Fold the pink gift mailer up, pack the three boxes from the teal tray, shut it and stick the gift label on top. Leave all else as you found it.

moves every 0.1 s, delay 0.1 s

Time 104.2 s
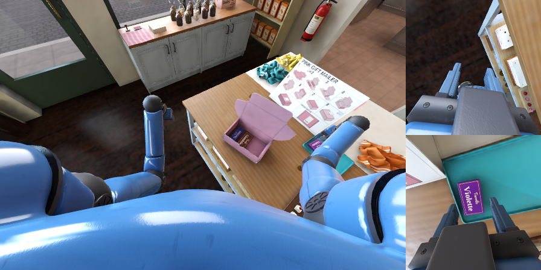C561 R679683337515598508546500411064e608623282 L450661364501594534600500496049e449647275

R503522504
R502516502
R500514500500501500500
R499512499
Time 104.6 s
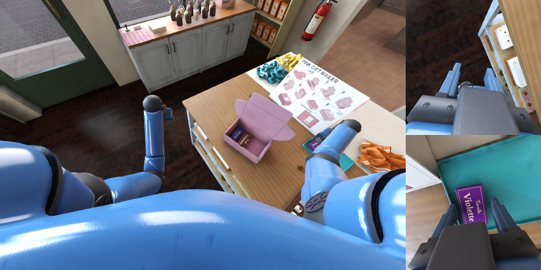C561 R680692338515599508545500411067e609620284 L450661364501594534600500496049e449647275

R499507500
hold
hold
R500505499499500500479
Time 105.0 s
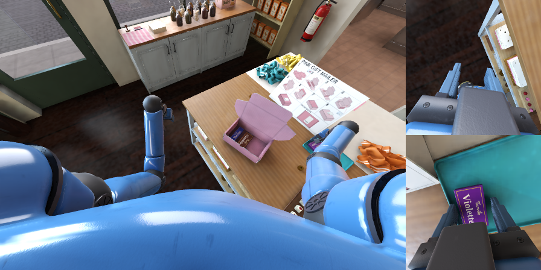C561 R680693338515598509545501411067e610620284 L450661364501594534600500496049e449647276

hold
hold
hold
hold
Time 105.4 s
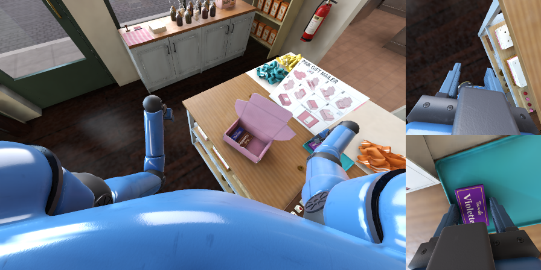C561 R680693338515598509545501411052e610620284 L450661364501594534600500496049e449647275

R499505499
R499504499
R499497499
R499487499499500500490
R500472500
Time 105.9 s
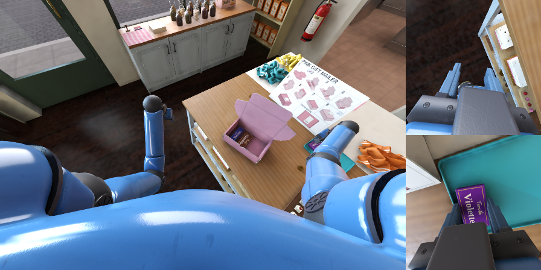C561 R680691338515599508545500411051e609621284 L450661364501594534600500496049e448647275

R500462499
R499456499
R499457499
R500473500
